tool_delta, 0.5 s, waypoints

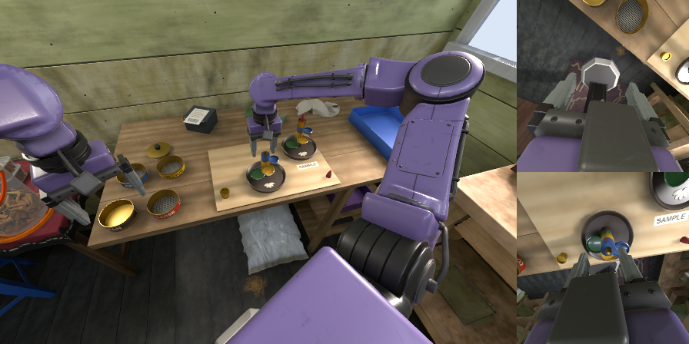R 19 456 485, 0 100 0, 97 0 26, 56. L -285 337 209, 0 100 0, 77 0 63, 94. Camera 604, 1 76 65, 100 -1 0

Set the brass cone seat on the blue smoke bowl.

R461390522500500500500 L500499500500500500500
